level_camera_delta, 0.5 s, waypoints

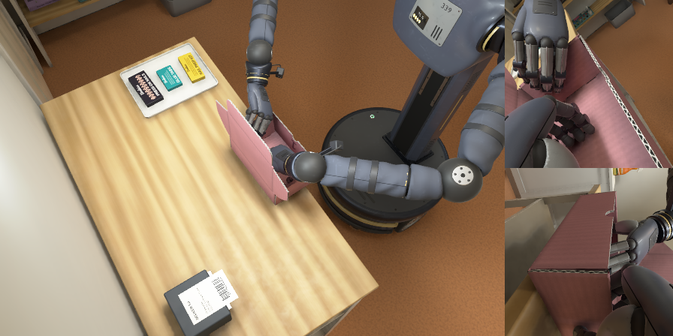R -24 1071 687, -53 69 -48, 56 -13 -82, 16, tips 17 35 123, 21 67 126, 4 65 125, -13 63 122, -28 63 110. L 72 1094 577, -1 100 0, 58 1 -81, 48, tips 15 -17 124, 21 -80 125, 4 -80 125, -12 -80 121, -28 -82 109. Base. Camera 1891, -1 88 47, 100 1 0

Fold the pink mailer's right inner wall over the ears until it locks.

R496497498499500500484t500521491i500483495m500493498r500496499l500497500 L503518500502500500496t500497501i499501501m500500500r500501500l500500500 B500500500
